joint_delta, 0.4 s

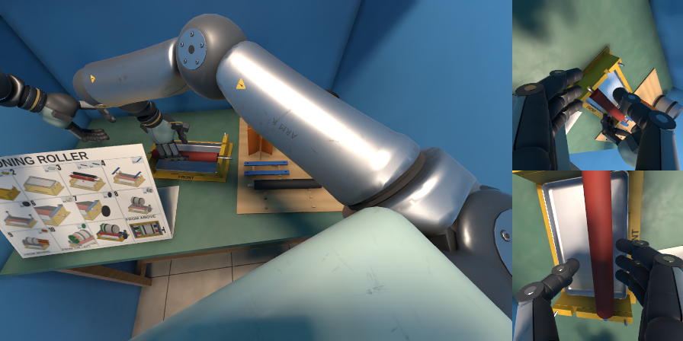R joints 109 -18 -136 51 -72 37 7, 638 -1 930, 7 -24 -97, -85 50 -18, 46, tips 0 -33 145, 23 31 147, 0 31 147, -23 31 147. L joints 105 23 -117 45 -56 47 -125, 759 189 1010, 17 -51 -84, 27 -80 53, 38, tips 0 29 145, 23 -27 147, 0 -27 147, -23 -27 146. Torso joints 696. Base. Head -27 54. Camera 123 -31 1413, 52 -27 -81, -45 -89 0

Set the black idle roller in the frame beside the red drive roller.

R642619563691476533493501t500500500i500500500m500501500r500500500 L499500501501501498500501t500501500i500500500m500500500r500500500 T501 B500500500
